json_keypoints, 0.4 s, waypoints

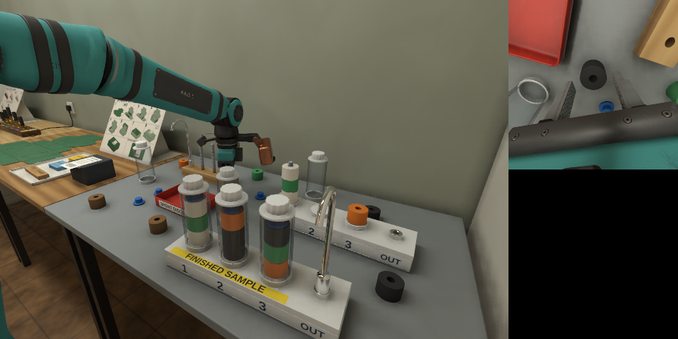R 706 -33 58, 1 0 -100, 92 40 0, 58. Camera 83 -430 396, 83 41 -37, 44 -90 -1
{"arm": {"points": [705.0, -32.5, 178.1, 669.8, -48.7, 57.9, 741.7, -17.4, 58.2]}}

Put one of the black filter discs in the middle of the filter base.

{"arm": {"points": [705.9, -33.3, 150.3, 669.9, -48.8, 30.3, 741.7, -17.4, 30.4]}}
